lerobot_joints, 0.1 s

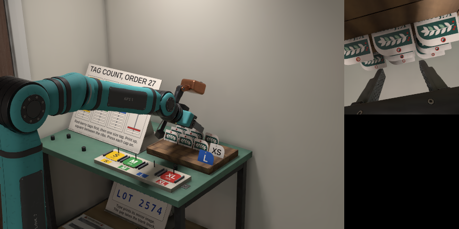R joints -12 -2 113 -5 18 6, 776 149 83, 76 14 -63, -18 98 0, 67. Camera -355 -1072 786, 60 71 -37, 76 -65 -2
{"j1.pos": -12.2, "j2.pos": -1.7, "j3.pos": 113.1, "j4.pos": -5.0, "j5.pos": 17.6, "j6.pos": 6.2, "grip.pos": 61}

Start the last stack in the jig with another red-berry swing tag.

{"j1.pos": -12.2, "j2.pos": -1.4, "j3.pos": 113.6, "j4.pos": -5.1, "j5.pos": 16.9, "j6.pos": 6.3, "grip.pos": 61}
